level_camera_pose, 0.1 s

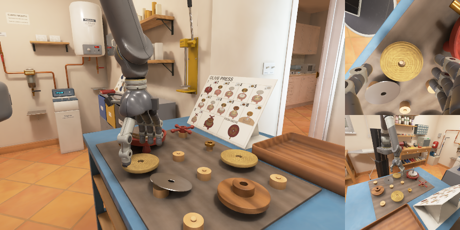R -100 240 564, 1 100 2, 33 -2 94, 126, tips 0 -76 176, 30 73 178, 0 74 178, -30 73 178. Base. Camera 324, 0 24 97, 100 1 0
R475560391501600502533498594126t500500500i500500500m500500500r500500500 B500500500

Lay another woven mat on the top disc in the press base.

R475562391501600502533498594126
